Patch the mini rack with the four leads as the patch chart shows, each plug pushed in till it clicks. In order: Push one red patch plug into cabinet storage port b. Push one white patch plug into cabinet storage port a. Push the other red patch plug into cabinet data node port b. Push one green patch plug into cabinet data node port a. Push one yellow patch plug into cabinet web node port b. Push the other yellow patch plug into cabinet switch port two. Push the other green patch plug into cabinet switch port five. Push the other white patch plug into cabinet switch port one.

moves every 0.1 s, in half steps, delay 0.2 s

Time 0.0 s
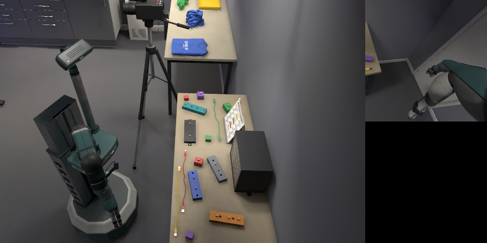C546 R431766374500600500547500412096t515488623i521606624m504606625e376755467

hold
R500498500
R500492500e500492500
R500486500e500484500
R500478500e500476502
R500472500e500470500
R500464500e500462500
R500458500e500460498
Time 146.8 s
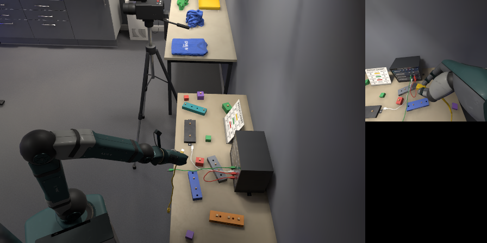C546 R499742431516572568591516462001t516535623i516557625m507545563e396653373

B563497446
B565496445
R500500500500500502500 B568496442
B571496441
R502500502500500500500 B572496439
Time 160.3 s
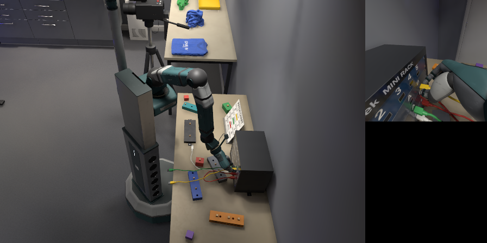C546 R574819464570571504502504400004t510536622i515565626m507545563e516699508

R486502499498502498500
R480502500496504496500
R478504502497504494500
R480504502497504494500t500501499
R482504502498504496500t502498501m500500502
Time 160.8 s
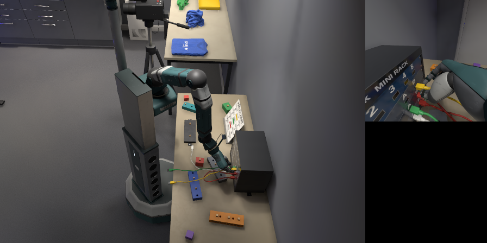C546 R570820463572569500500501400004t510535622i515564626m507545563e515700507

R486502501498502496500t503496502m500500504
R490502501498502498500t504496503m500497506
Rt503497502m499499507
Ri500499500
Rt501499500m500501504
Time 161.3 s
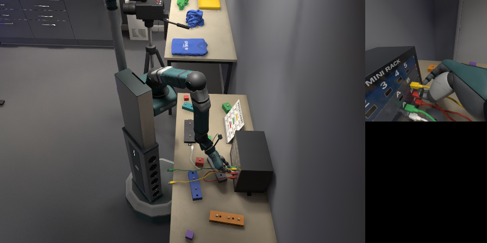C546 R566820464574567498497500400007t514531624i515564626m507542569e515701505

Rm500500502
Rm500500502
Rm500500502
Rm500501502
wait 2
R506500499t500505500i500494500
R512500497500498500500
Ri501493500
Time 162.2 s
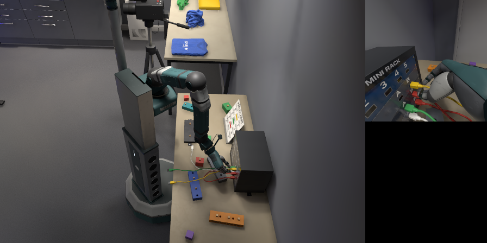C546 R566820463574567498497500400008t515531624i515563626m506544574e515701506

Rt500504500i501493499
Rt501504500i501495500
Rt501500500i500497499
Rt501508497i502489496m500500498
R502500500t502517493i504481491m500500497
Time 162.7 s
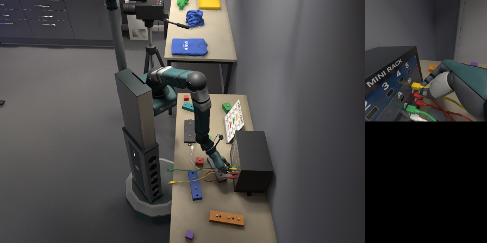C546 R568820463574567498498500400000t515536625i516556627m506544574e515701506

R504500500t503524490i505477489m500500497
R506498501i502476489m500500497
R514498501m500500497
R514500503500498500500t503522491m500500497
R516500501m500500497
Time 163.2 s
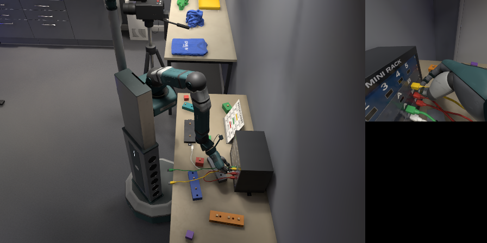C546 R568820463574567498498500400000t514537624i516554626m506544571e515701506

R520500502498496500500
R524502502m500500497
R520502502
R520500502t505522491m500500497
hold
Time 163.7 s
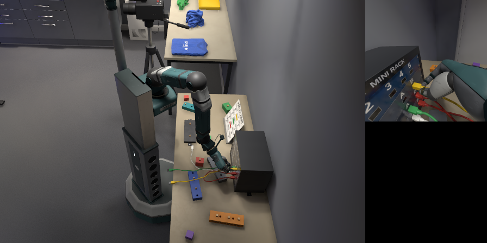C546 R570820463574568499499500400000t513537624i516555626m506544566e516702506

hold
R510500501t504519492i504478490
R502500500500500500500t504507497i502492496m500500502
R500500500t502494500i499507499m500499508
R500498502500500498500t502489501i499513500m500499506
R494488501500502498500t501488501i498514500
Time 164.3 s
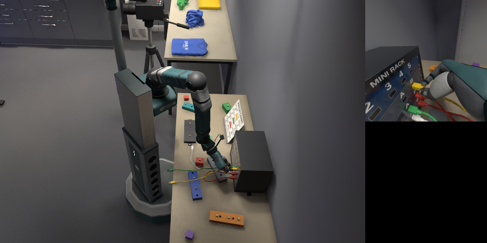C546 R569821463574568499499500400000t514536623i516556625m507544567e516701506

R484480501500502500500t500492501i499509501m500500502
R472470499500504500500t500497500i500503500m500500502
R466464501500504500500m500500502
R470464501500504500500t500501500i500499500m500500502
R476470502500504500500
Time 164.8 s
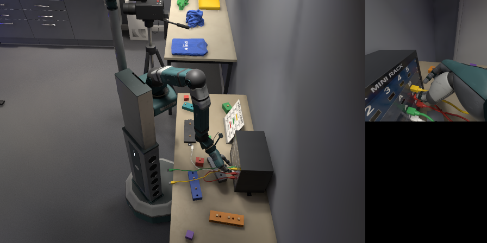C546 R564814463574567497496499400016t515525624i515569625m507543572e512695507

R482476502m500501502
R486484501
R494492499
R498498502500500500500
hold
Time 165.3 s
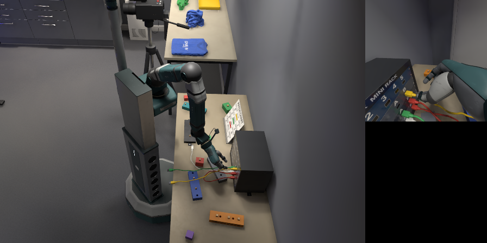C546 R559809463574567495494499400015t515526624i515568626m507544574e508690509

R500500500
R500498500500500502500
R498494502497492512500
R495488506494484526500
R493482509490476537500
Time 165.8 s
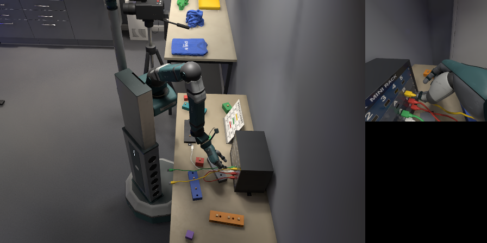C546 R559809464573568495495499400015t515526624i515568626m507544575e508688509

R493476511490468545500
R493476511490464547500
R493478511492462545500
R493478513492460545500
R493478513492458543500
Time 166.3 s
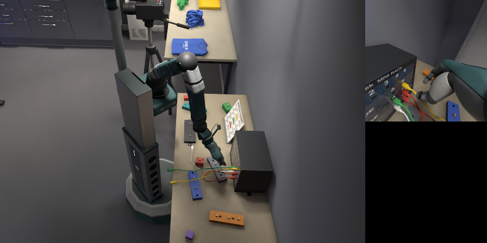C546 R556804466543590504523493403015t515526624i515568626m507544575e502677517

R493480513494456542500
R493480513494456540500
R493480513496454538500
R495482514496452538500
R495482516499450536500
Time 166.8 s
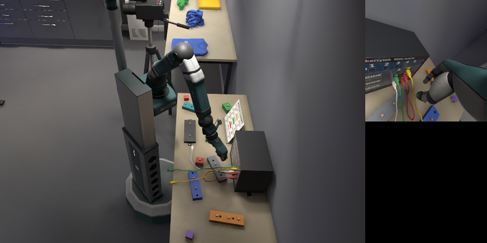C546 R552799470503600507560504420015t515526624i515568626m507544575e498671523

R493484515499450534500
R491484515499450532500
R491484515501448530500
R493482515503448528500
R493484515504448526500
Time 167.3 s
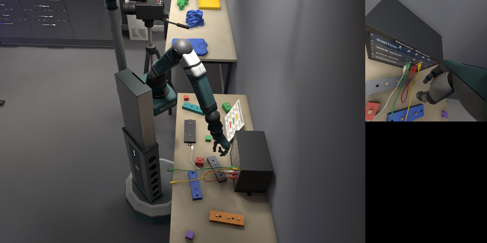C546 R549794473470595498586526455015t515526624i515568626m507544575e498670526

R491486515504452524500
R491488511504460518500
R493492509505470514500
R495494506503480510500
R498498504502490504500
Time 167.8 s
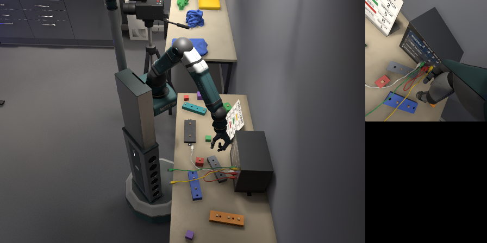C546 R546790477454587484589546495015t515526624i515568626m507544575e499669527

hold
hold
hold
B500500497
B500500487
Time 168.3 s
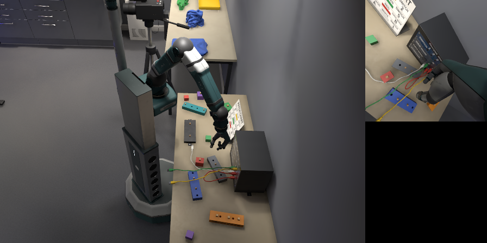C546 R545790477452586482587549501015t515526624i515568626m507544575e499669527

B500500472
R498500498 B500500457
B500500445
B500500436
B500500430
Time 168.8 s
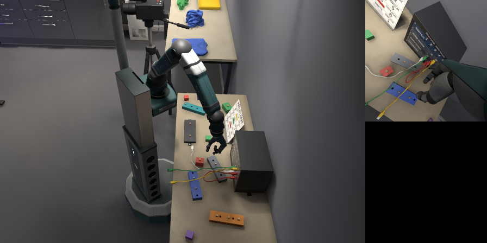C546 R533790464450586489587549489015t515526624i515568626m507544575e495669521

B500500427
B500500427
B500500430
B500500437
B500500446
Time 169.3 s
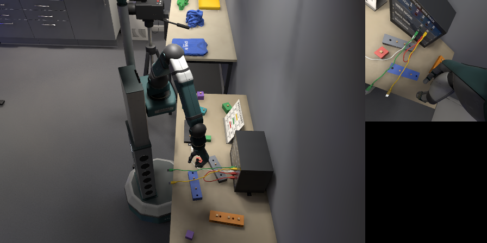C546 R510790447449586501581549468015t515526624i515568626m507544575e486669511

B500500458
B500500471
B500500486
R502498500
hold
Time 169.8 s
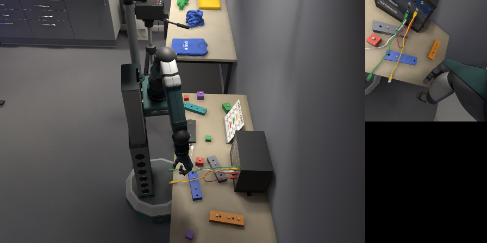C546 R494790440450586508576549457015t515526624i515568626m507544575e480669506

R500500500
hold
hold
R501506506504486504500
R501512512509470507500
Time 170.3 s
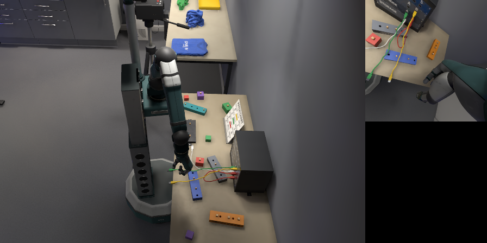C546 R495790440450586508576549457015t515526624i515568626m507544575e480669506

R502518516515458511500
R502520520517450512500
R502522522519444510500
R500522522521444510500
R500522522521444508500
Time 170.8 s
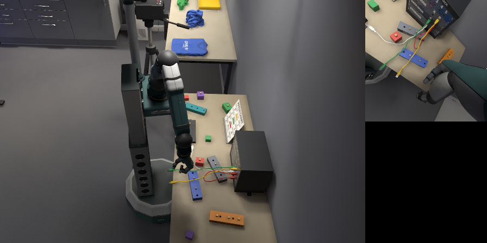C546 R495794444441581497581559496015t515526624i515568626m507544575e483673503

R498522522522444504500
R498524522522444504500
R498522522522446502500
R498522522524446500500
R496522522526446498500
